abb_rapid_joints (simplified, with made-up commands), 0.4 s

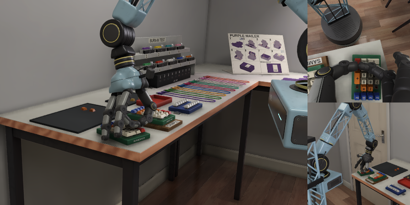R joints 19 35 14 118 2 48 -66, 533 -20 32, -32 20 -93, 52 85 0, 0, tips 0 -12 157, 30 104 171, 0 8 159, -30 103 172. Torso joints 455. Camera 286 900 340, 21 -95 -24, -97 -23 4
MoveAbsJ [19.1,35.3,14.0,118.3,1.7,47.5,-66.0], v10, fine, tool0;
g_MoveTo 0.0;
Set_thumb [0.0,-12.5,156.5];
Set_index [30.3,104.0,171.3];
Set_middle [0.0,7.6,159.1];
Set_ring [-30.3,103.0,172.2];
Set_torso [455.3];

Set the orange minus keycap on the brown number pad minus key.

MoveAbsJ [20.9,38.5,13.1,107.2,-2.3,56.6,-71.0], v200, fine, tool0;
g_MoveTo 16.9;
Set_thumb [0.0,-21.7,158.0];
Set_index [30.3,124.8,157.3];
Set_middle [0.0,19.0,159.9];
Set_ring [-30.3,124.6,157.2];
